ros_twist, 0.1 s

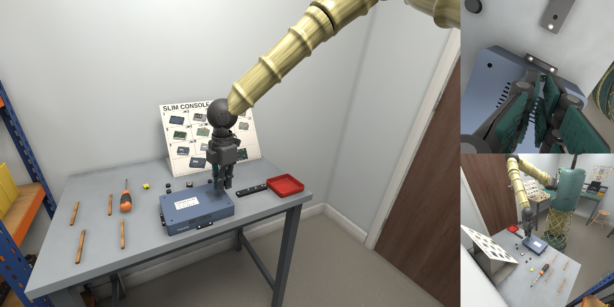R 707 -318 80, 0 0 -100, -97 25 0, 8. Base. Camera 329 110 472, 57 -70 -44, -77 -63 1

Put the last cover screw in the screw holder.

twist: {linear: {x: -0.018, y: -0.142, z: -0.094}, angular: {x: 0.01, y: 0.00, z: -0.44}}
gripper: {position: 0.005}
cmd_vel: {linear: {x: 0.000, y: 0.000}, angular: {z: 0.00}}
